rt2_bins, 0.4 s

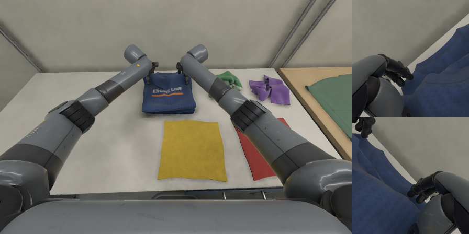R 769 -48 894, 1 1 -100, 96 29 1, 84, tips 17 -4 124, 28 96 125, 6 97 125, -17 96 121. L 773 155 896, 2 0 -100, -100 4 -2, 84, tips 17 4 124, 28 -96 125, 6 -97 124, -17 -97 121. Base. Head 0 55. Camera 122 0 1401, 57 0 -82, 0 -100 0

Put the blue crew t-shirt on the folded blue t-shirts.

0 128 128 130 128 128 128 49 128 131 128 128 123 128 128 124 128 128 124 127 128 128 130 128 128 127 49 128 124 128 128 132 128 128 132 128 129 131 128 128 128 128 128 128
